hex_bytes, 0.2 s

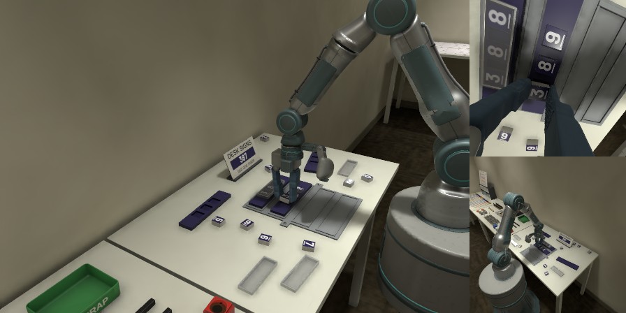R 171 636 1010, 3 99 -10, 84 -8 -54, 30. Base. Camera 678, 0 44 90, 100 1 0

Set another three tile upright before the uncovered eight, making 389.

8158048427F07E87E2C55800800800
